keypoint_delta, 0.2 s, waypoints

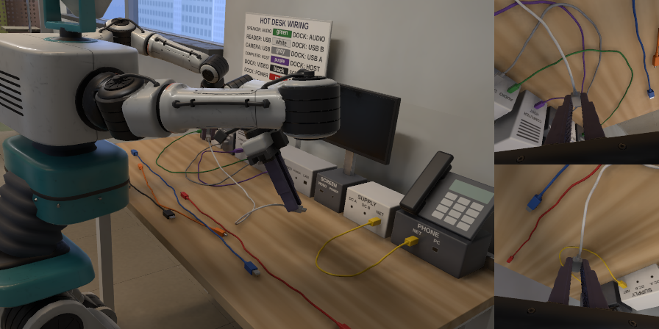R 124 402 889, 48 86 -18, 34 0 94, 16. L -95 402 1365, -7 86 50, -99 0 -15, 16. Base. Camera 1284, 2 34 94, 100 -6 0

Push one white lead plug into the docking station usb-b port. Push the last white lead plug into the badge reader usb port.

R483497548511501529496501501 L486498529531499507501499497 B500500500
